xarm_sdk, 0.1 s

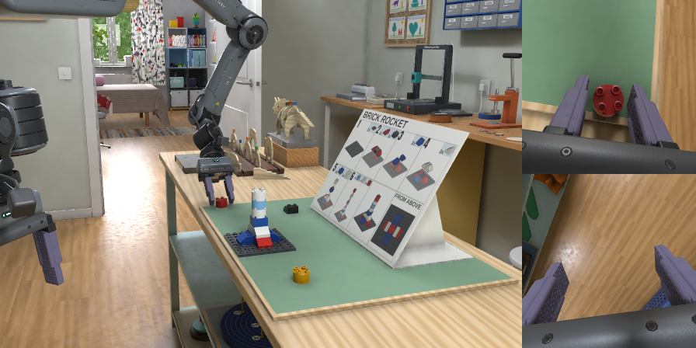R 532 -311 933, 7 10 -99, 22 -97 -8, 94. L 120 374 831, 64 -32 -70, -44 -90 0, 44. Base. Camera 1183 -525 1235, -69 68 -23, 70 71 0
right.set_servo_cartesian([531.7, -311.0, 932.7, -175.2, -5.3, 12.5])
right.set_gripper_position(850)
left.set_servo_cartesian([120.3, 373.7, 831.5, 179.9, -45.9, -26.0])
left.set_gripper_position(394)
base.move(0.0, 0.0, 0.0)

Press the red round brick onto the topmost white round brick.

left.set_servo_cartesian([120.3, 373.5, 831.6, 180.4, -46.1, -26.4])
left.set_gripper_position(32)
base.move(0.0, 0.3, 0.0)
